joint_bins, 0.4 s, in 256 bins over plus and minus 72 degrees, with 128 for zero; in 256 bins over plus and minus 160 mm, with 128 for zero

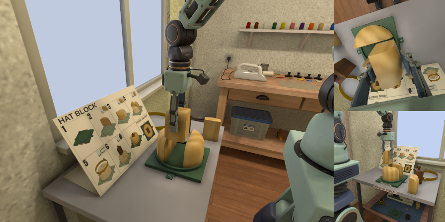R joints -21 21 -34 119 16 45 -25, 430 -60 200, 0 0 -100, -4 100 0, 56. Torso joints 426. Base. Camera 249 442 496, 36 -83 -43, -91 -41 2

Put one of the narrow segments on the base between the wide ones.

132 135 132 130 134 119 123 88 128 128 128 128
